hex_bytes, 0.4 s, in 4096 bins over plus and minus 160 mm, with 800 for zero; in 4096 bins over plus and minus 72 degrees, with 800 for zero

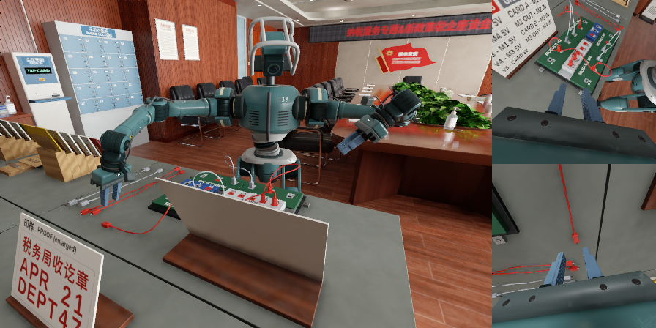R -452 401 670, -31 95 4, -32 -7 -94, 33. L 309 244 713, -72 69 9, 12 0 99, 30. Base. Camera 512, 0 38 92, 100 1 0

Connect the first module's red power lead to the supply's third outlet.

7CE84F9E88427A4799B3A800800800800800800BAA800800800
